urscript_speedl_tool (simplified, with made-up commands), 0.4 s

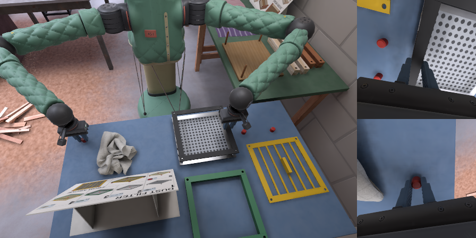R -459 810 420, 1 100 0, -99 1 -17, 21. L 241 765 466, -1 100 1, -99 0 -16, 23. Base. Camera 833, 0 83 55, 100 0 0

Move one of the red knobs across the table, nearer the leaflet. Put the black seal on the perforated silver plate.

right: speedl(in_tool([-0.002, 0.000, 0.004, 0.00, 0.00, 0.00]), a=5)
right: rq_move(254)
left: speedl(in_tool([0.001, -0.001, 0.089, 0.00, 0.00, 0.00]), a=5)
left: rq_move(255)
set_base([0.000, 0.000, 0.000])
